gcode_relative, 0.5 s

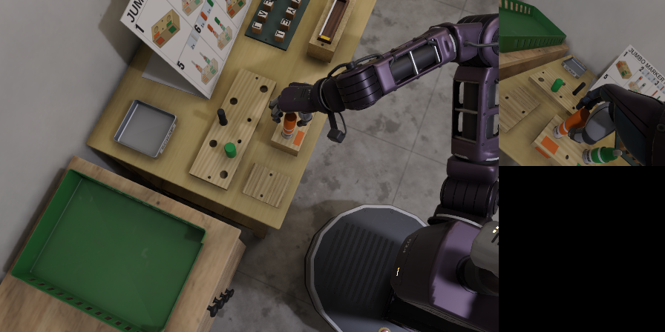R 476 -157 140, 2 8 -100, 100 9 2, 33, tips 13 17 104, 20 62 106, 5 62 105, -8 35 53, -18 33 48. Base. Camera 412 137 920, 13 -21 -97, -91 -41 -3

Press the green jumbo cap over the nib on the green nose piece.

G91 G1 X12.8 Y10.3 Z36.0 A-0.3 B0.1 C0.0 S37.7
M100 (thumb) 0.0 -2.1 0.0
M100 (index) 0.0 1.6 0.0
M100 (middle) 0.0 1.5 0.0
M100 (ring) 0.1 -0.8 1.1
M100 (little) -0.3 0.1 1.0
